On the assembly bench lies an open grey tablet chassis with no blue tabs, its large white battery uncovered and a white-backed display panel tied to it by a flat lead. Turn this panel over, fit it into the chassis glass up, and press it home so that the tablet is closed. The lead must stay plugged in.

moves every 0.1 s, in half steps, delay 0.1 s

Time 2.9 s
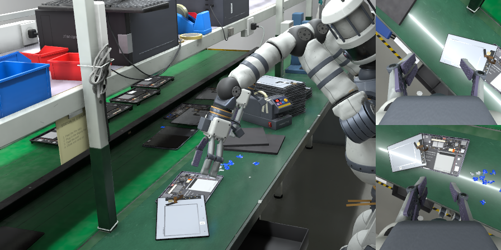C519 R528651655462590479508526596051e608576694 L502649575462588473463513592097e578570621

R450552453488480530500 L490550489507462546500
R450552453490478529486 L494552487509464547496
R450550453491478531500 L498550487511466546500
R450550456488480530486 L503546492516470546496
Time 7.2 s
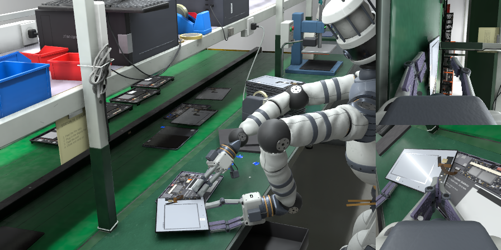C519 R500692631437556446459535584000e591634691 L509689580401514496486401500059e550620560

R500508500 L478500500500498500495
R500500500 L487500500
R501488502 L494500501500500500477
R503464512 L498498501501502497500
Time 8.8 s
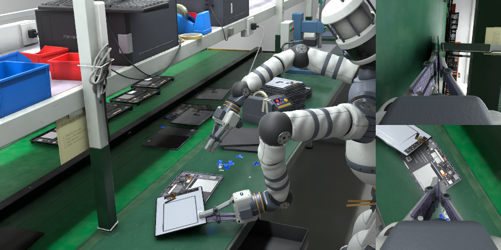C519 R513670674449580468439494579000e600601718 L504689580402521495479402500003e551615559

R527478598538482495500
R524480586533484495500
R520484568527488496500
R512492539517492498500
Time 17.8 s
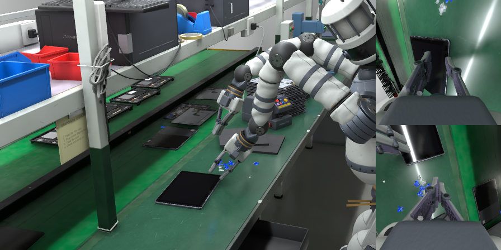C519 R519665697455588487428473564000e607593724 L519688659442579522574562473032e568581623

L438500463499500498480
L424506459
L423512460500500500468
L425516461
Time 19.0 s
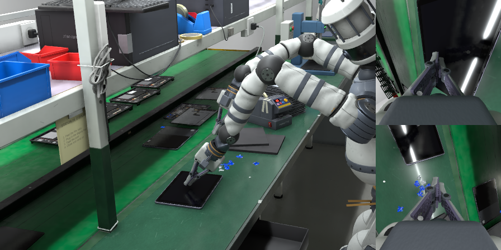C519 R519665697455588487428472564000e607594724 L493691647443579522574561473000e557589613

L499508503
L497516504
L497520504
L498516501
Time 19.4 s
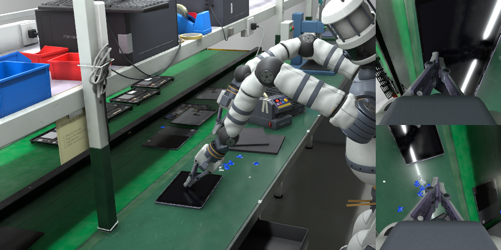C519 R519665697455588487428472564000e607594724 L493693647443579522574561473000e556590614

L500514500
L500520500
L500524500
L500528500
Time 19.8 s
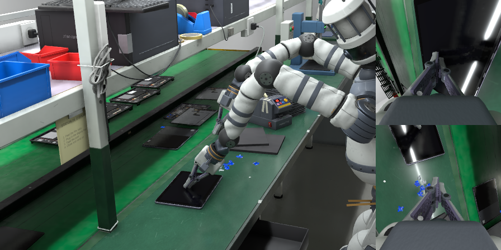C519 R520665697455588487428472564000e607594724 L493694648442578522573562473000e555592613

hold
L500526500
hold
hold
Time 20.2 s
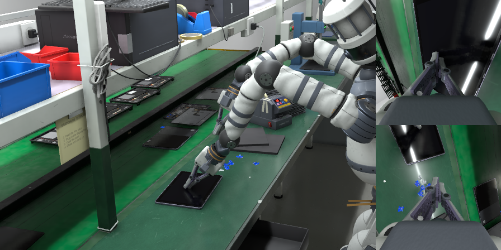C519 R520665697455588487428473564000e607594724 L493694647441578522573563473000e555592613

hold
R496498500500500500540 L500496500500500496512
R496498502500500500540 L504466498500500496540
R498494501500500500540 L513428496499500498540
R502492499501500502540 L524398490501500502540
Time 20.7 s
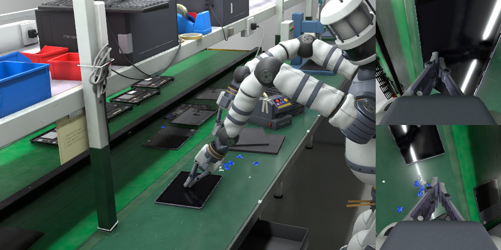C519 R519666697455588487428473564007e607594725 L493691647443579522574561473005e556590613

R502498499500500500540 L540396485500500500540
R500504500500500500540 L545406483499500498540
R500502500500500500540 L541420484497500499540
R500500500500500500520 L536436487499500498527
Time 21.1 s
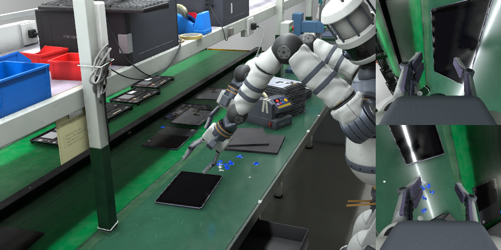C519 R519665697455588487428472564089e607594724 L501671645442578523574562473081e568574612

R500502500 L520464490
L506488495
hold
hold
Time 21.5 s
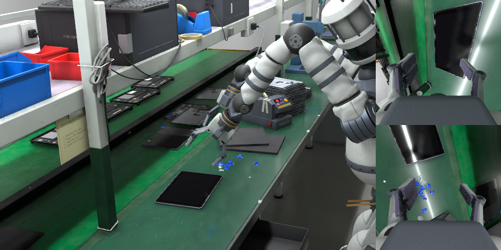C519 R519665697455588487428473564096e607594724 L504664643443579523574561473096e576567611

hold
L500500500
hold
hold
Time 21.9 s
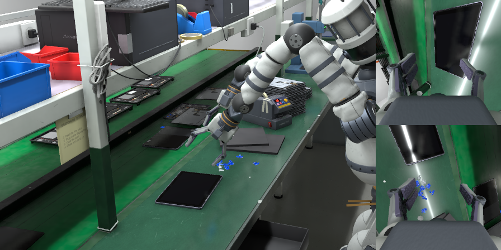C519 R519665697455588487428473564096e607594724 L504664643443579522574561473096e576567611

hold
hold
hold
hold
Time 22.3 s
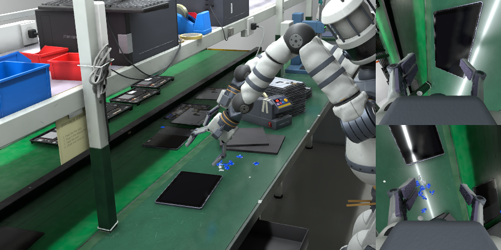C519 R519665697455588487428473564096e607594724 L504664643443579522574561473096e576567611

done
